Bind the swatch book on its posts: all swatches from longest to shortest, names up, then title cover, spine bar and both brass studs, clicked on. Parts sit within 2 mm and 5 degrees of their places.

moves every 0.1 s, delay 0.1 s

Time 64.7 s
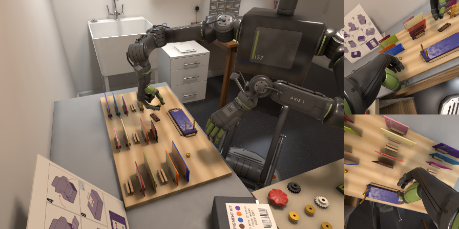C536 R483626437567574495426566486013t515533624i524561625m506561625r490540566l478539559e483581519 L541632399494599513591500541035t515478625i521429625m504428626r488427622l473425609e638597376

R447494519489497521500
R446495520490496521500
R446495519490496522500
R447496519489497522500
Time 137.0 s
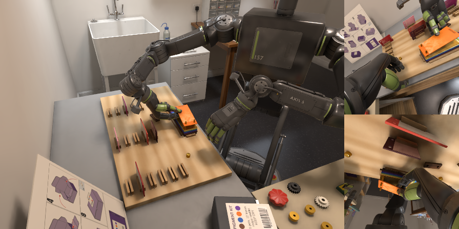C536 R507632429598517507482596520000t515540624i523553625m505554625r490543556l478542551e484595496 L541632399494599513591500541035t515478625i521429625m504428626r488427622l473425609e638597376

R502499501501499502500
R502499501502499503500e499496496
R502499500502499502500
hold
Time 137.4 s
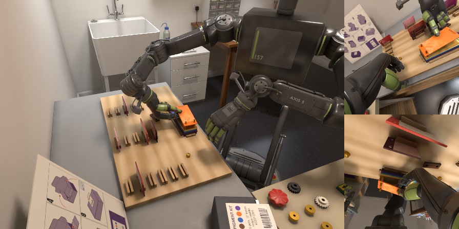C536 R507632429598519509479595521000t515540624i523553625m505554625r490543556l478542551e484594495 L541632399494599513591500541035t515478625i521429625m504428626r488427622l473425609e638596376

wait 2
Rt501511496i499494498m500494497
Rt500504499i500498499m500498499
Rt500499500i500501500m500501500
Rt500497500i500503500m500503500
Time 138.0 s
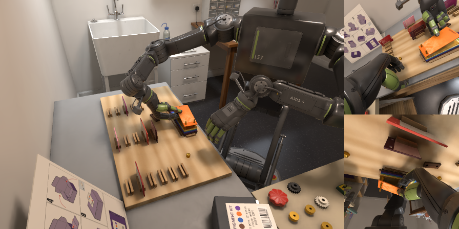C536 R507632429598519509479595522000t514539624i524553625m506554625r490543556l478542551e484594495 L541632399494599513591500541035t515478625i521429625m504428626r488427622l473425609e638596376

Rt500495500i500505500m500505500
Rt500494500i500506500m500506500r500500503l500498504
Rm500504500r500499504l500499503
Rr500498507l501498506
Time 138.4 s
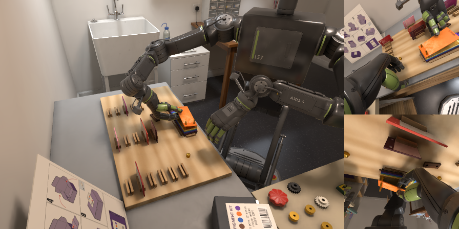C536 R507632430598519509479595522011t514534624i524559625m506560625r490542558l478541553e484594495 L541632399494599513591500541035t515478625i521429625m504428626r488427622l473425609e638596376

Rm501500500r500499504l501500503
R501499501t501500500r500501503l500500503
Rr500500502l500500502
R500499503r500500502
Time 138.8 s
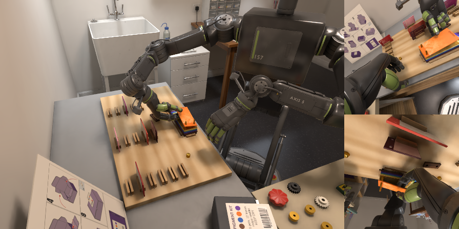C536 R507632430598519509479595522013t515533624i524561625m506561626r490542563l478540557e484594495 L541632399494599513591500541035t515478625i521429625m504428626r488427622l473425609e638596376

R499499504500500501500
R495498509499500502500r500499501l500500501
R492498513499500503500r500499501
R489497517499500504500
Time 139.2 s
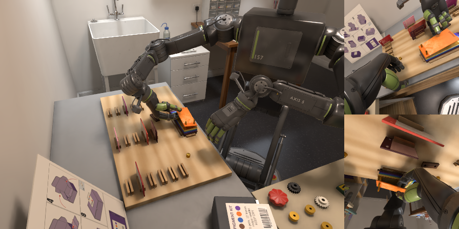C536 R505632432597521509478595521013t515533624i524561625m507561626r490541565l478540559e484593498 L541632399494599513591500541035t515478625i521429625m504428626r488427622l473425609e638596376

R487497518498500505500r500500501l501499501
R485493515496500509500
R485489511495500514500
R486483506493500520500
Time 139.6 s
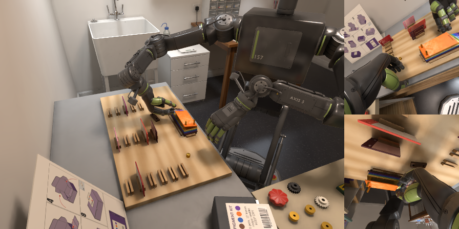C536 R499631439595532508468593517013t515533624i524561625m507561625r490540566l479539560e482588506 L541632399494599513591500541035t515478625i521429625m504428626r488427622l473425609e638596376

R488478501491500524500
R490478497490499525500
R491481494489498524500
R490487490488496523500
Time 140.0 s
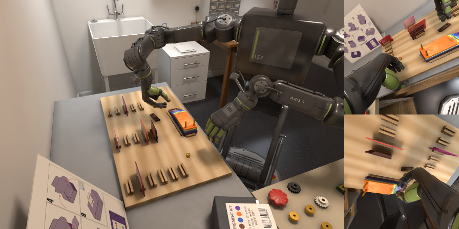C536 R492624438578562502438578505013t515533624i524561625m507561625r490540566l479539560e482581514 L541632399494599513591500541035t515478625i521429625m504428626r488427622l473425609e638596376

R488493487487495523500
R487498485487494523500
R487500485487493523500
R488500484487493523500
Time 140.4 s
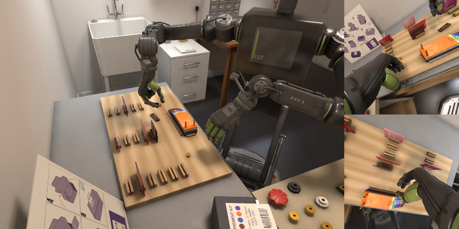C536 R486623432553585493415551487013t515533624i524561625m507561625r490540566l479539560e482579517 L541632399494599513591500541035t515478625i521429625m504428626r488427622l473425609e638596376

R488500484487494522500
R487502484487494522500
R487504484488494521500
R487508484489495518500
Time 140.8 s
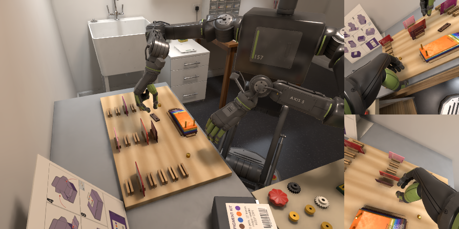C536 R478624425524595479406517471013t515533624i524561625m507561625r490540566l479539560e483580519 L541632399494599513591500541035t515478625i521429625m504428626r488427622l473425609e638596376

R487512485491496514500
R491511489494497509500
R494508493497499505500
hold
